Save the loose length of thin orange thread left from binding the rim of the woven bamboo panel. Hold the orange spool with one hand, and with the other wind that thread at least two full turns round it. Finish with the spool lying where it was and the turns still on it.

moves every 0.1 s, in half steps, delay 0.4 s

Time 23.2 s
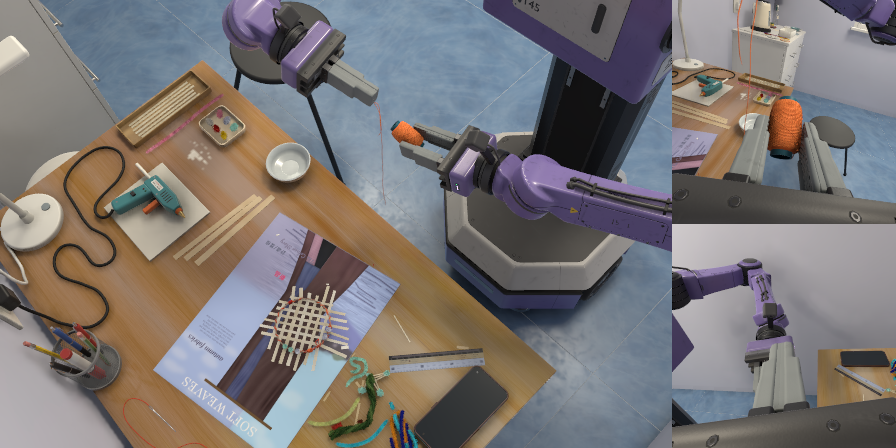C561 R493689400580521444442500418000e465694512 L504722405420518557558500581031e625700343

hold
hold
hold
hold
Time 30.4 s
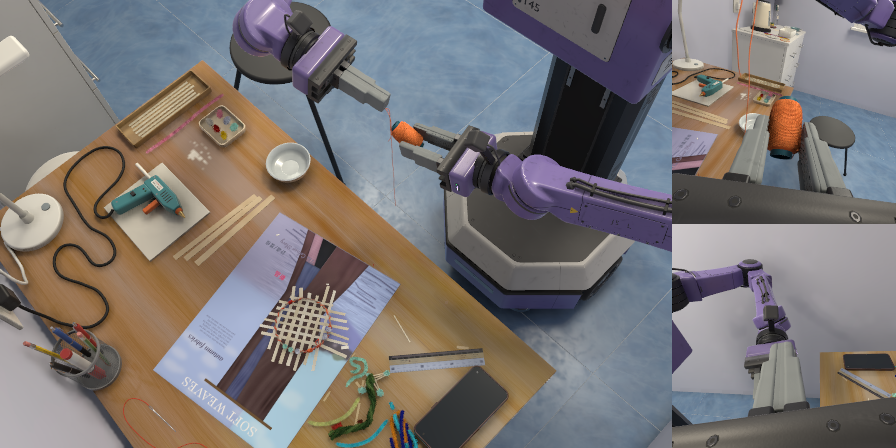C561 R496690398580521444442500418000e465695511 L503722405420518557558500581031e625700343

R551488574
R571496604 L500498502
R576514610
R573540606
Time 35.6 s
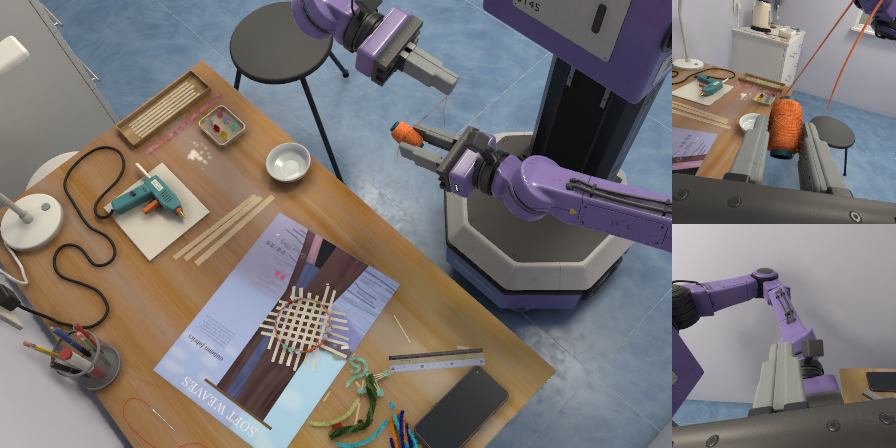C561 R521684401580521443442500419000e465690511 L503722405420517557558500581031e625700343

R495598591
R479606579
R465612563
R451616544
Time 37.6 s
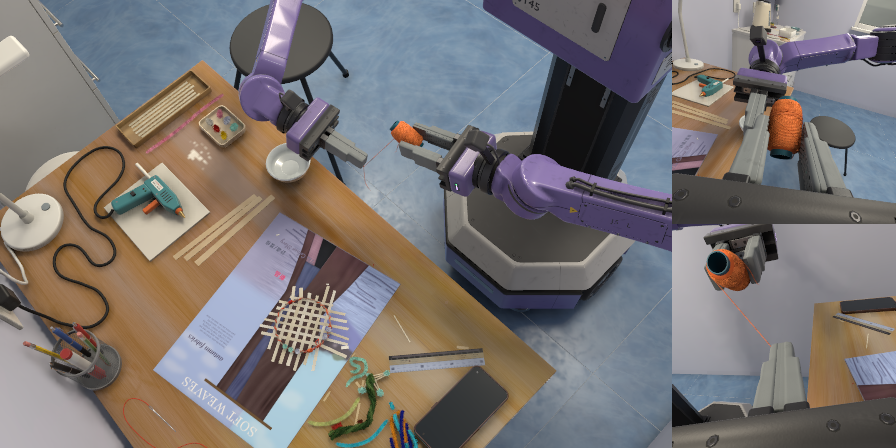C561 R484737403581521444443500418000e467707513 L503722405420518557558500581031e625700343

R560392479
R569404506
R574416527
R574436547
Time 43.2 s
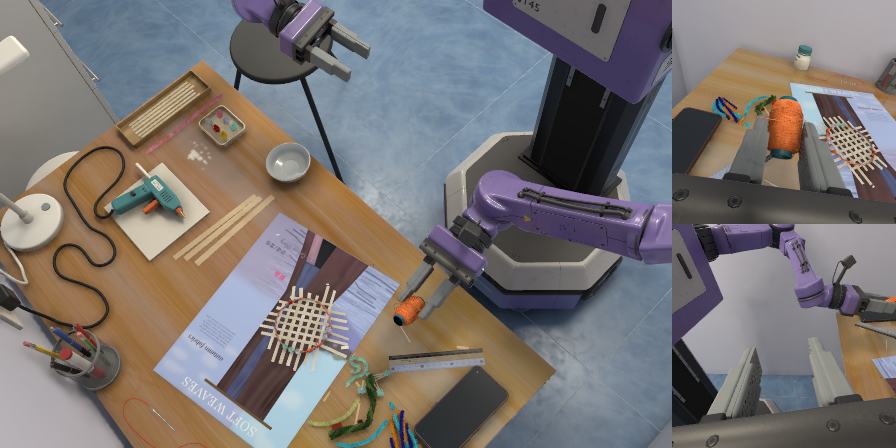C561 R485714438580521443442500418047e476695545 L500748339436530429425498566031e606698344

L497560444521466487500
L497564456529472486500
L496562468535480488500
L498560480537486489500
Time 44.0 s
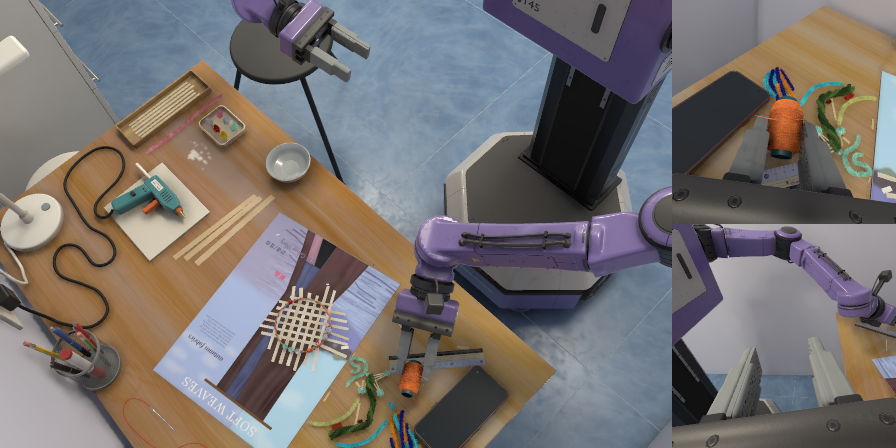C561 R485714438580521443442500418047e476695545 L499768319476555420404500529031e590706351

hold
hold
hold
hold
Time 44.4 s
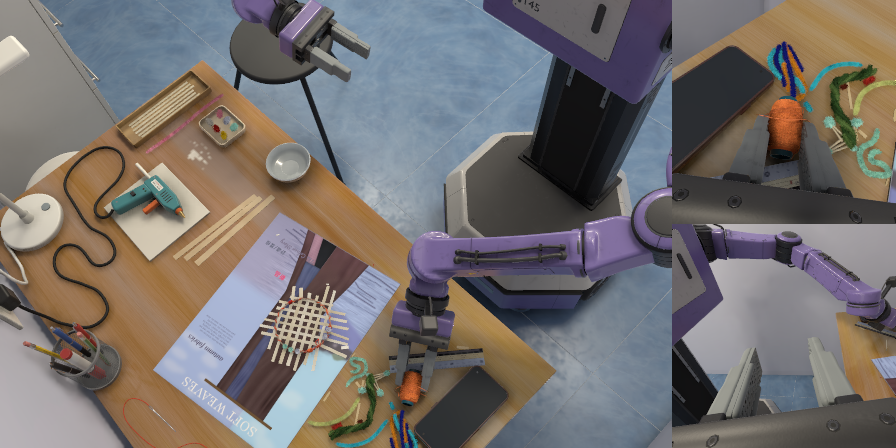C561 R485714438580521443442500418047e476695545 L499775318479564426404500527031e589709353

hold
hold
L500500500500500500516
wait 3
L502498504
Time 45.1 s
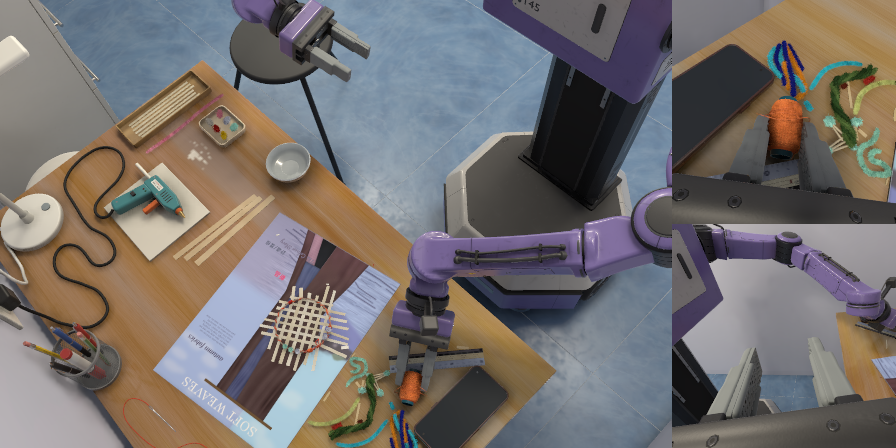C561 R485714438580521443442500418047e476695545 L499775318479564426404500527035e589709353

L506488515
L510474531500500500507
L511452543
L512430549500500500511
L512412549e510456487
L512404547500500500504
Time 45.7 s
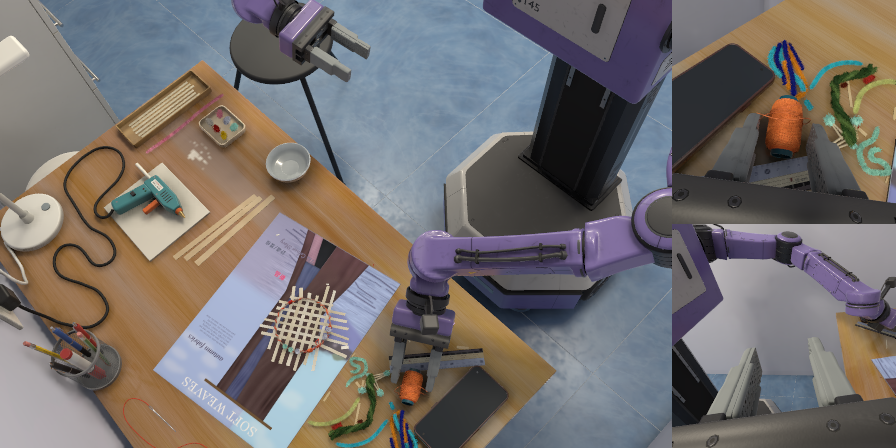C561 R485714438580521444442500418047e476695545 L500774319479564426404500527047e589709352

L511416537
L509436527
L506464515
hold
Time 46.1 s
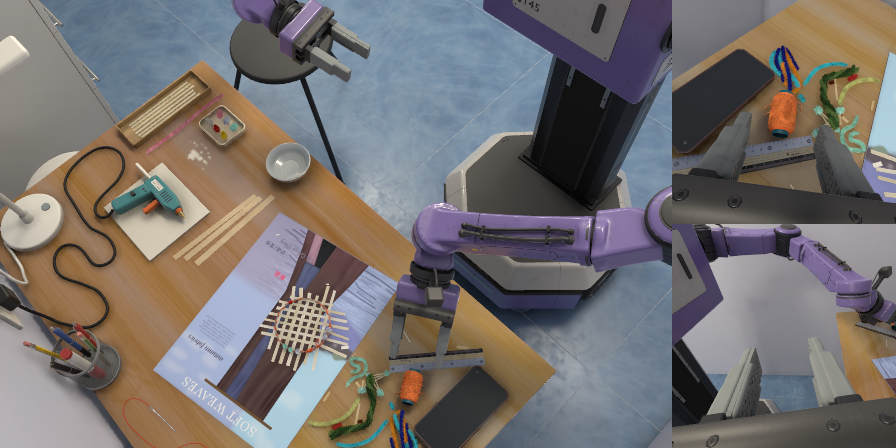C561 R485714438580521444442500418047e476695545 L502764327479564426404500527062e591702350

R500500500
hold
hold
hold
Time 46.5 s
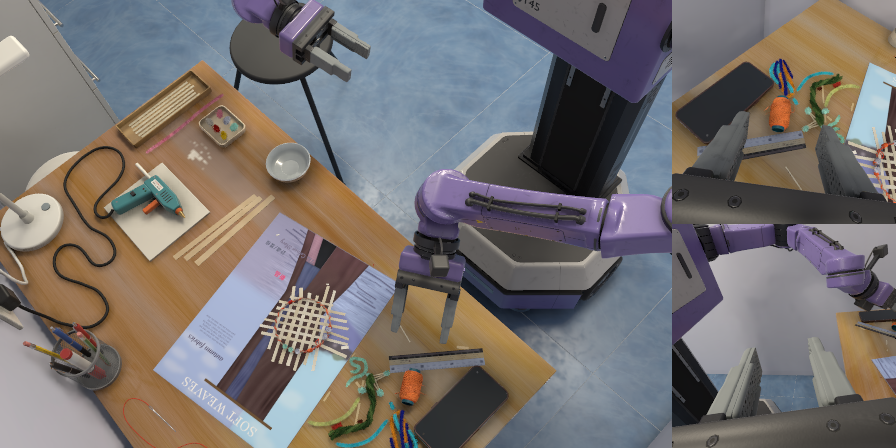C561 R485714438580521444442500418047e476695545 L503752333478564426404499528066e593696348

hold
hold
hold
hold
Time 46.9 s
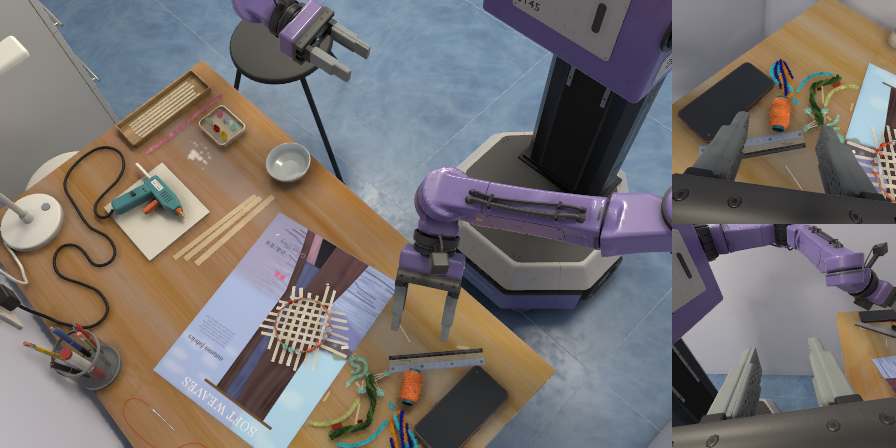C561 R485714438580521444442500418047e476695545 L503751333479564426404500527066e593696348

hold
hold
hold
hold
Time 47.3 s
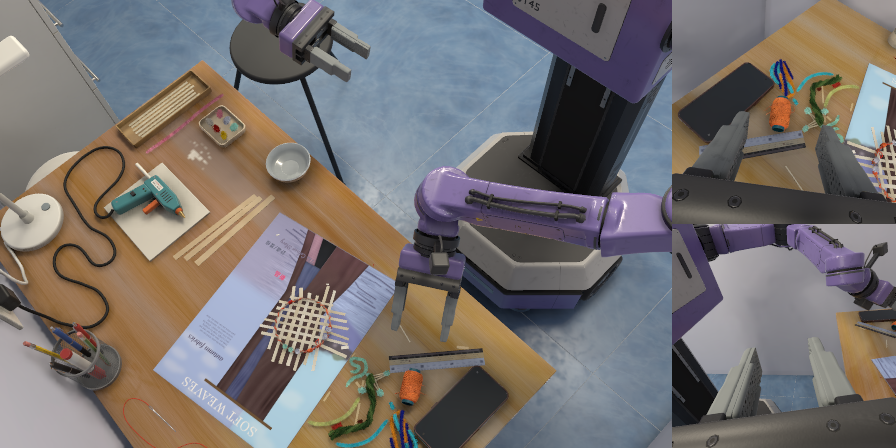C561 R485714438580521443442500418047e476695545 L503751333479564426404500527066e593696348

done
